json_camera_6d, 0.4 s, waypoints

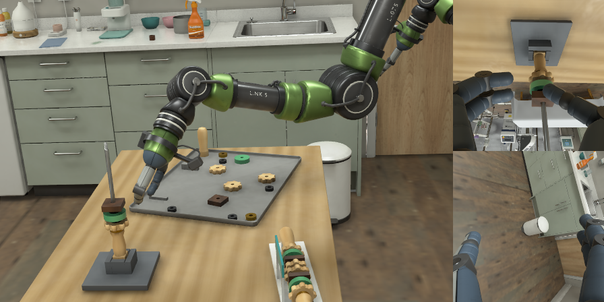R 482 -310 1978, -42 28 86, 15 -92 37, 126, tips 0 -75 146, 12 74 147, -12 74 147. L -168 92 1254, -38 85 37, -16 33 -93, 34, tips 0 26 129, 12 -26 130, -12 -26 131. Base. Camera 675, -6 -93 -35
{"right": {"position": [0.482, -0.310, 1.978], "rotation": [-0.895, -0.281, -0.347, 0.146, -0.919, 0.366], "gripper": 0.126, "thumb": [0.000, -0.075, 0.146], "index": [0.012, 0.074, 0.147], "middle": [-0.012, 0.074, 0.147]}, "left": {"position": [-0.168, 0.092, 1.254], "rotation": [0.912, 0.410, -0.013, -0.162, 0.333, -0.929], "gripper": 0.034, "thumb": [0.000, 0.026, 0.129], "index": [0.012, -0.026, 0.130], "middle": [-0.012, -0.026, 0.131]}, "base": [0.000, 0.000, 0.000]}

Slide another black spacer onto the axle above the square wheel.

{"right": {"position": [0.481, -0.309, 1.978], "rotation": [-0.895, -0.281, -0.347, 0.146, -0.919, 0.367], "gripper": 0.126, "thumb": [0.000, -0.075, 0.146], "index": [0.012, 0.074, 0.147], "middle": [-0.012, 0.074, 0.147]}, "left": {"position": [-0.162, 0.099, 1.305], "rotation": [0.845, 0.420, -0.331, -0.465, 0.270, -0.843], "gripper": 0.023, "thumb": [0.000, 0.018, 0.127], "index": [0.012, -0.020, 0.129], "middle": [-0.012, -0.019, 0.130]}, "base": [0.000, 0.000, 0.000]}
